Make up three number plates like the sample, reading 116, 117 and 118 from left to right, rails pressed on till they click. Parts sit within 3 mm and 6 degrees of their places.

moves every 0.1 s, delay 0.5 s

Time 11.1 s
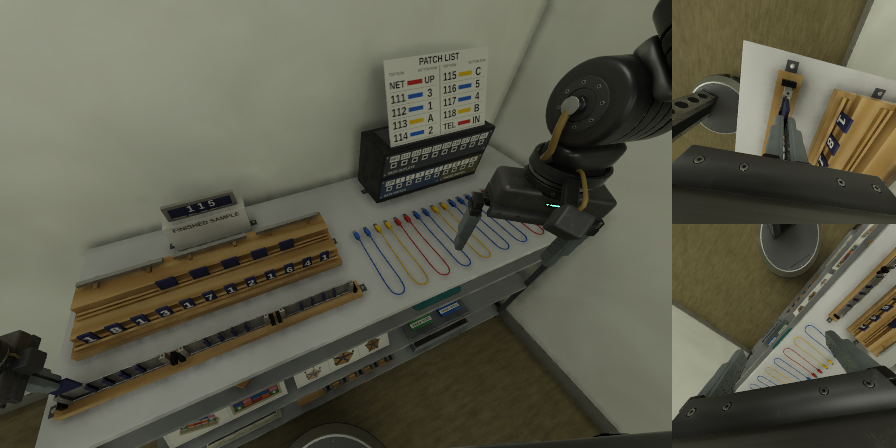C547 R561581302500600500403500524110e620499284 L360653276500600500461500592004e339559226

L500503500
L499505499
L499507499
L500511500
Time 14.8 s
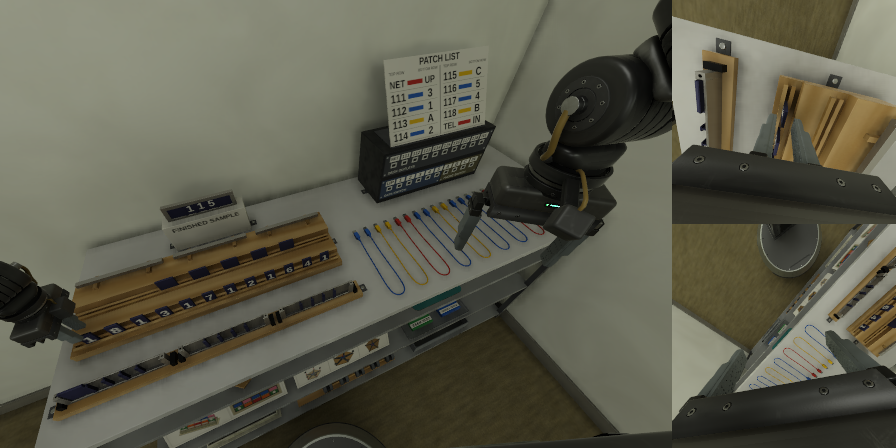C547 R561581302500600500403500524110e620499284 L349660304500600500461500592022e343558253

hold
hold
L500500500500500500478
L500500500
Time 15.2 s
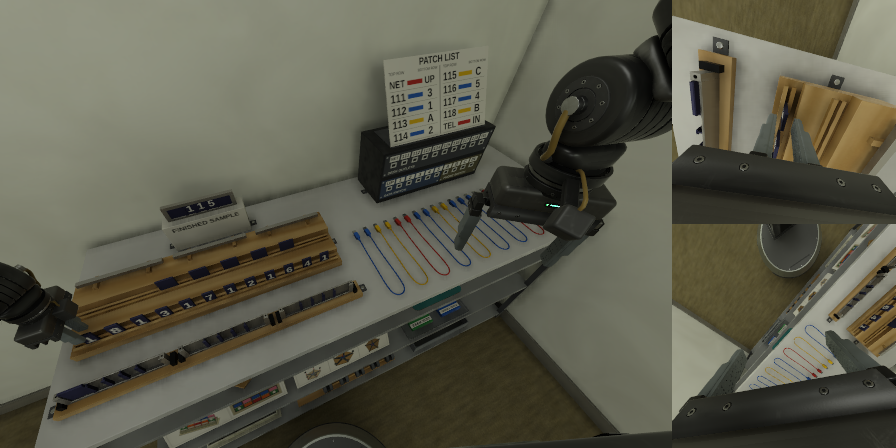C547 R561581302500600500403500524110e620499284 L349663304500600500461500592022e343560254

hold
hold
hold
hold
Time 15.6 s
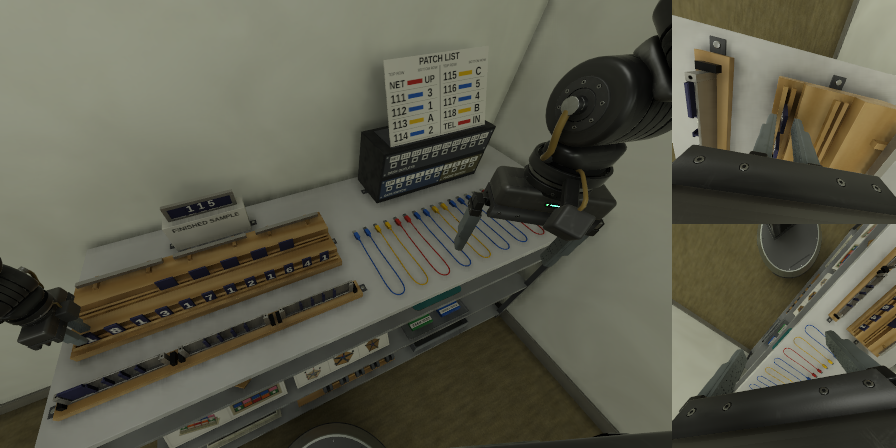C547 R561581302500600500403500524110e619499284 L349664304500600500461500592020e343560254

L500493500
L501486499
L503476496
L507469492
L516473481
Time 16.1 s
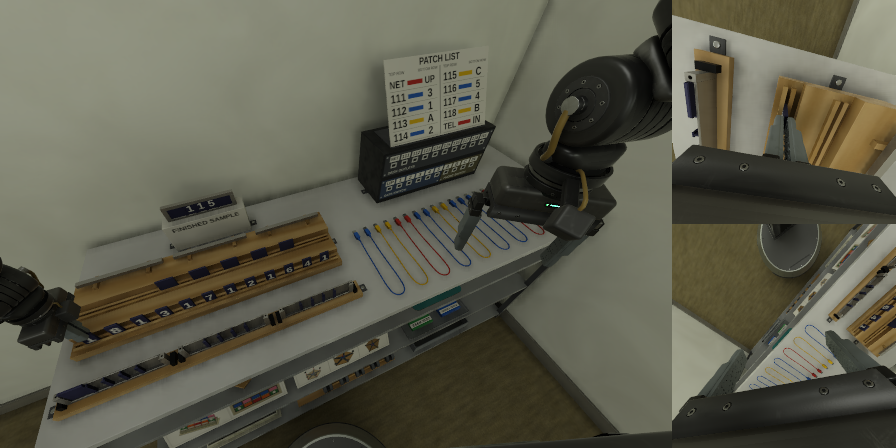C547 R561581302500600500403500524110e620499284 L349664304500600500461500592004e343560254

L525484471
L530493465
L531498464
L528502467
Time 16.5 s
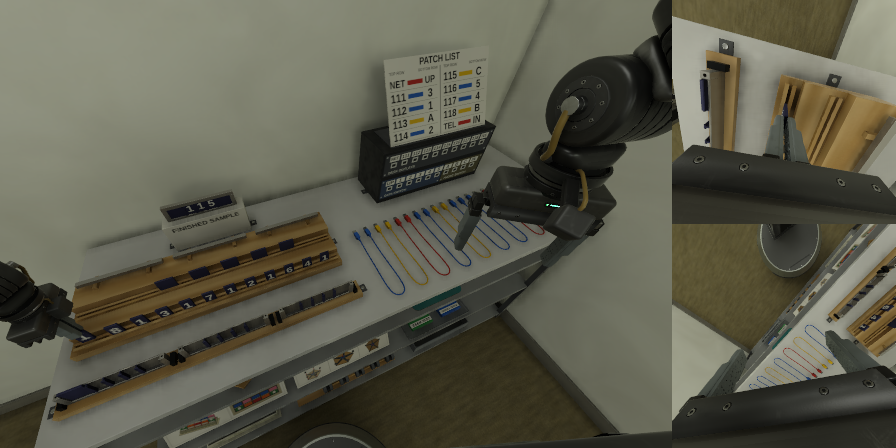C547 R561581302500600500403500524110e620499284 L350654303500600501461499592004e342557249

L523504472
L516506481
L509507490
L503505497
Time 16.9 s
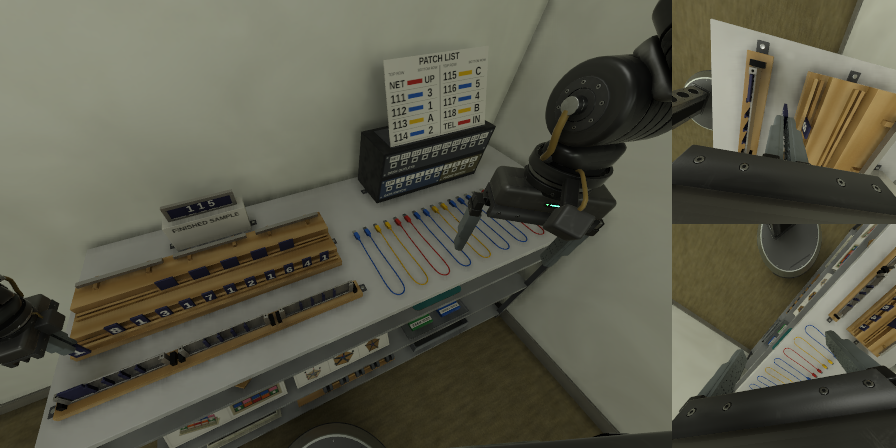C547 R561581302500600500403500524110e619499284 L362650289499600501461499592004e339557238

L500503500
L500501500
hold
hold
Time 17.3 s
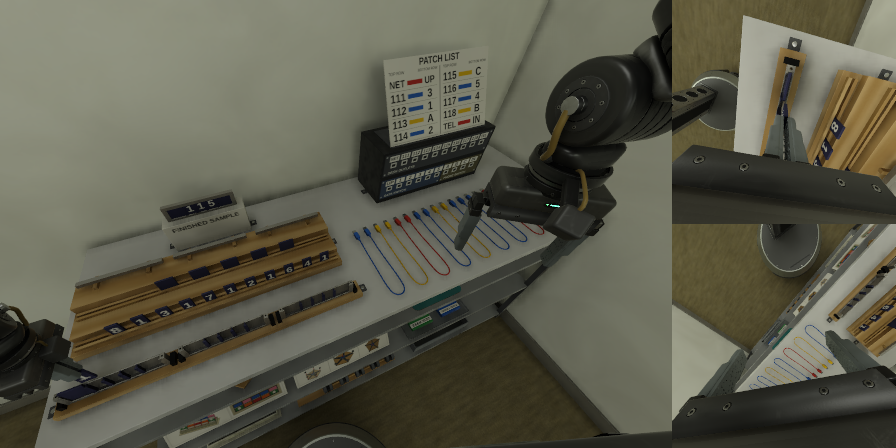C547 R561581302500600500403500524110e619499284 L369652281500600500461500592004e339558234

hold
L500502500
L499505501
L499508501
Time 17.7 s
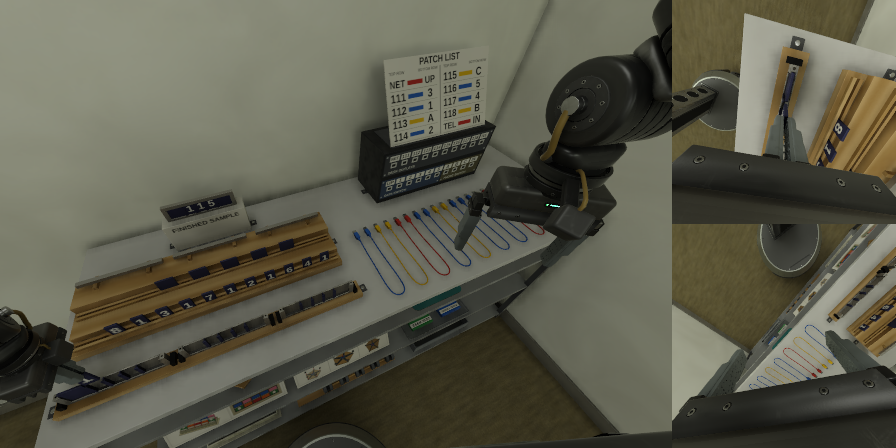C547 R561581302500600500403500524110e620499284 L369653280500600500461500592004e339558234

L500511500
L500518499
L500522499
L500518500
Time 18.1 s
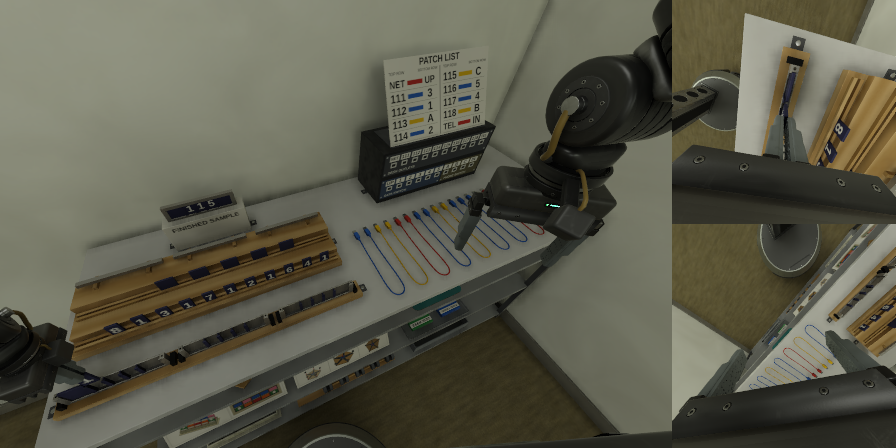C547 R561581302500600500403500524110e619499284 L369654280500600500461500592004e339558235

L500511500e501501506
L500505500e500498504
hold
hold
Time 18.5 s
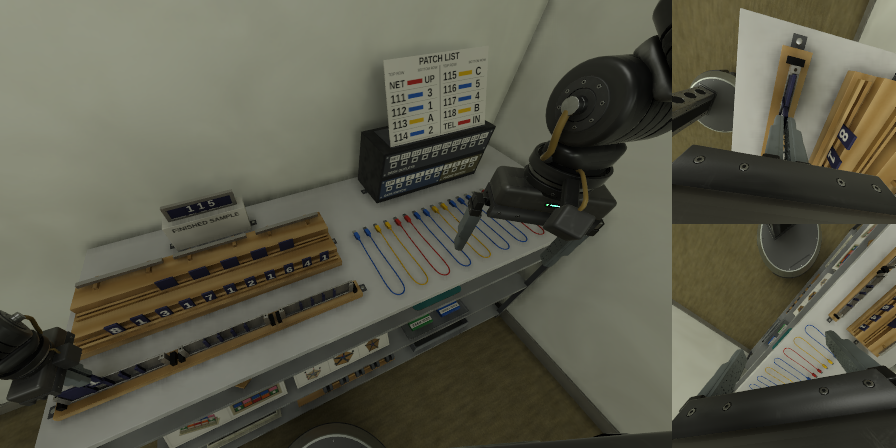C547 R561581302500600500403500524110e619499284 L369661280500600500461500592004e339560238

hold
L500500500500500500518
hold
hold
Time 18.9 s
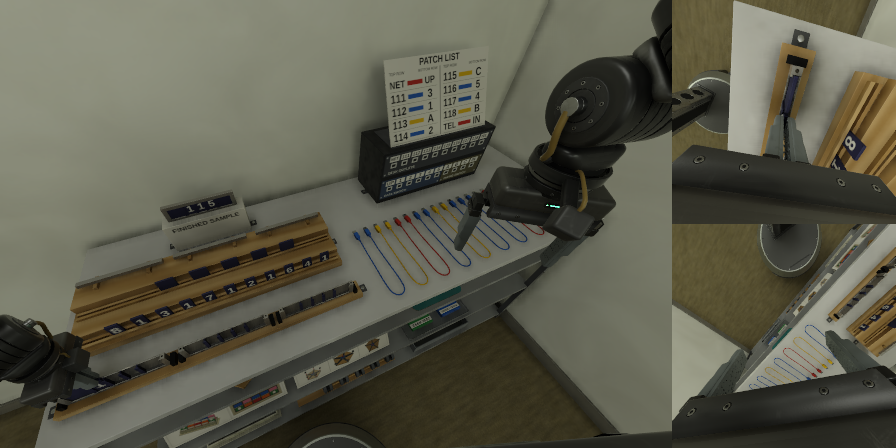C547 R561582302500600500403500524110e620499284 L369664280500600500461500592004e340560239

hold
L501499500
L501492501
L501484505
L503483521
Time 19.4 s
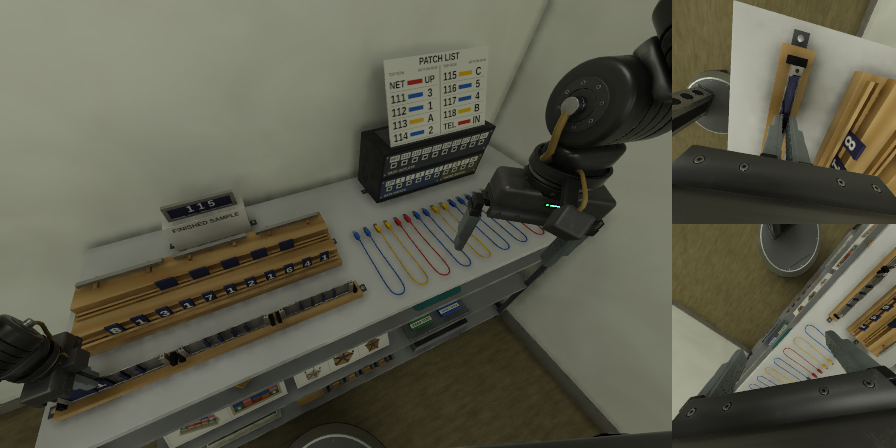C547 R561582302500600500403500524110e620499284 L369664280500600500461500592021e340560239

L506485539
L508492551
L509498554
L509501552e516496549
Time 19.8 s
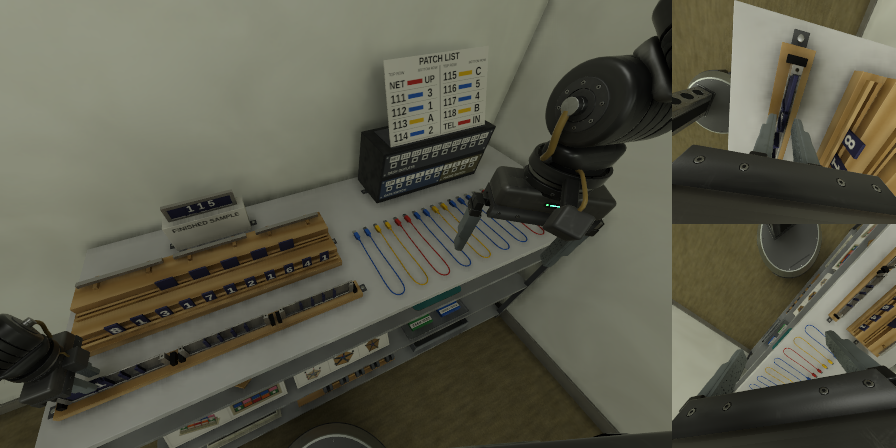C547 R561582302500600500403500524110e620499284 L369662281500600500461500592022e340559238

L508502546
L505504532
L503506517
L501505507
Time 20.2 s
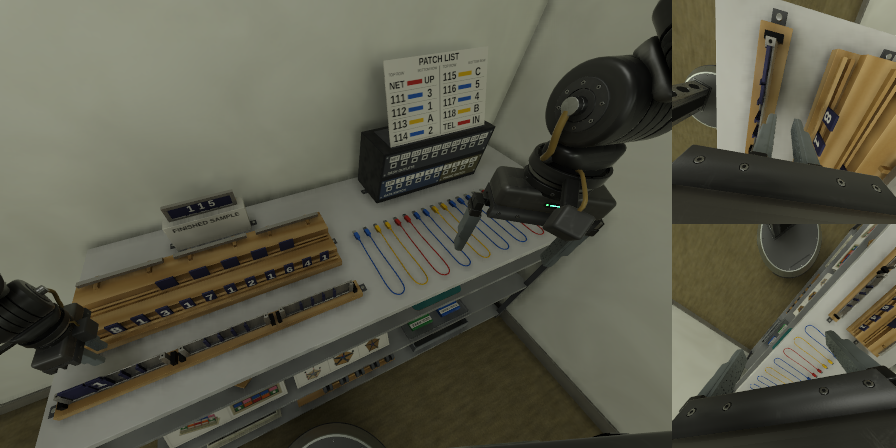C547 R561582302500600500403500524110e619499284 L372657298500600500461500592022e344558256

hold
hold
L500500499
hold
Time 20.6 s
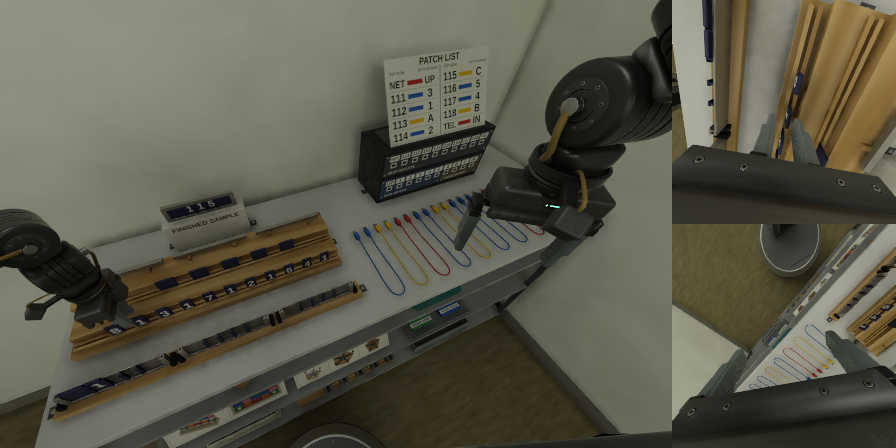C547 R561582302500600500403500524110e619499284 L375659314500600500461500592022e349558269

hold
L500504500
L500509500
L500510500
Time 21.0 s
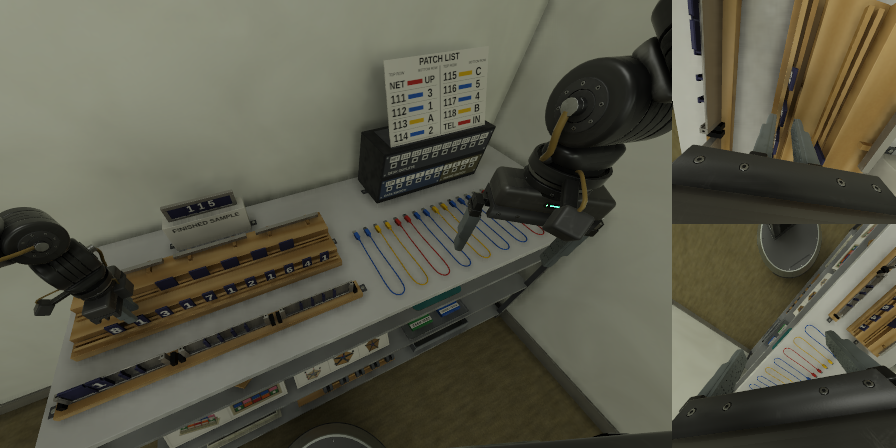C547 R561582302500600500403500524110e620499284 L375660315500600500461500592022e350559270

L500508500
L500505499
hold
hold
L500500500500500500478
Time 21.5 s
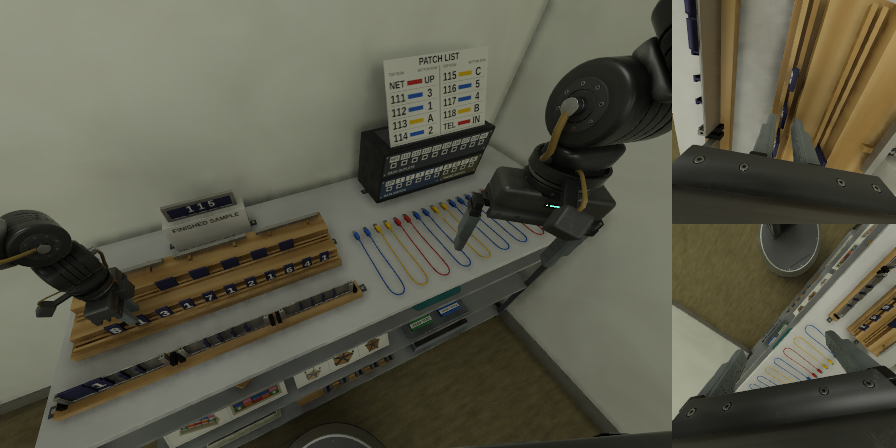C547 R561582302500600500403500524110e619499284 L375662315500600500461500592022e350560271

hold
hold
hold
hold
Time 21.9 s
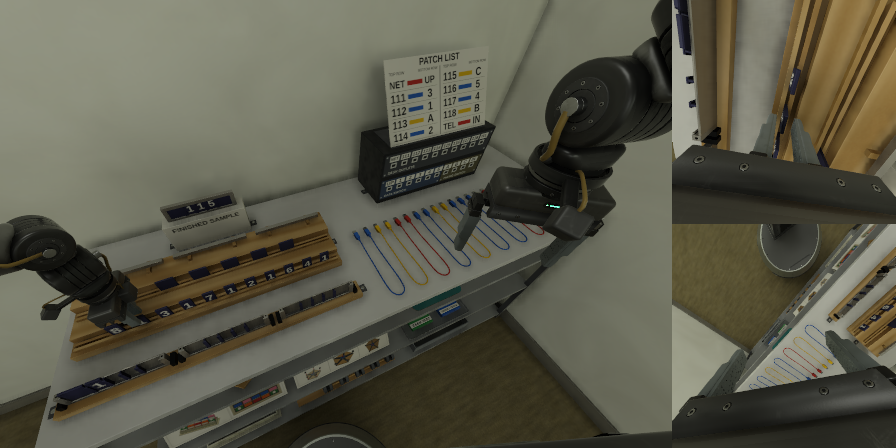C547 R561582302500600500403500524110e619499284 L375664315500600500461500592022e350561271

hold
L500493500
L500485499
L500475495
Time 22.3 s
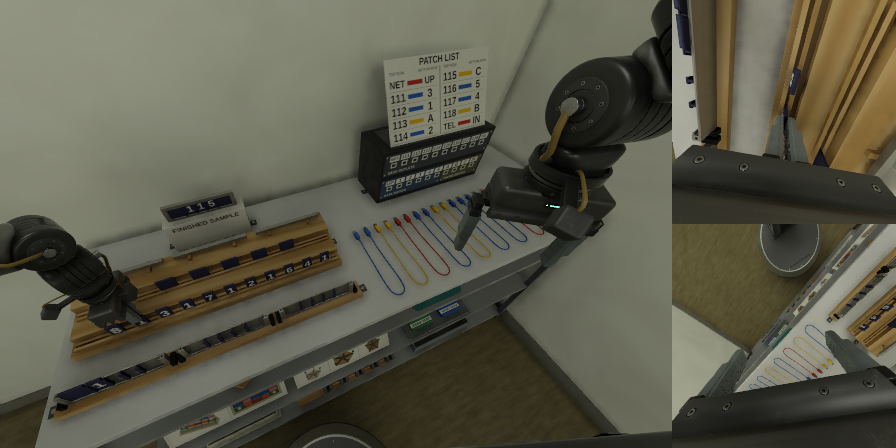C547 R561582302500600500403500524110e619499284 L375664315500600500461500592004e350561271

L501469488
L502474474
L502484461
L502494454e486498463
L502499453e488501464
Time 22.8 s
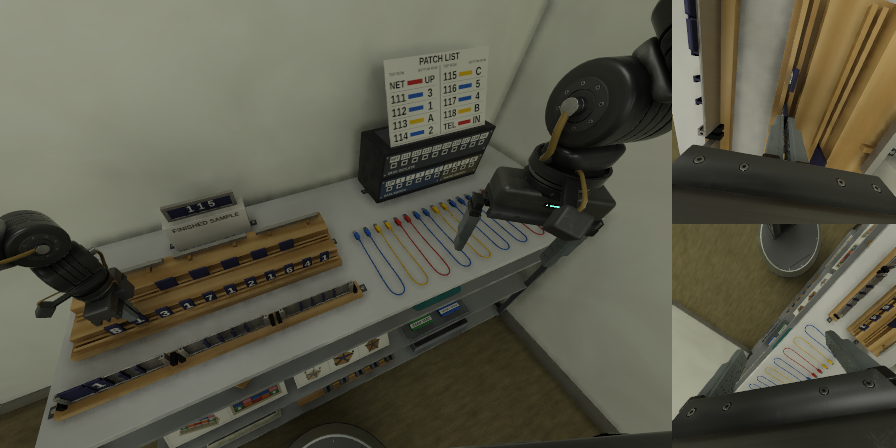C547 R561582302500600500403500524110e620499284 L375658314500600500461500592004e349558268

L503502456e490502467
L503503463
L502505476
L501507487
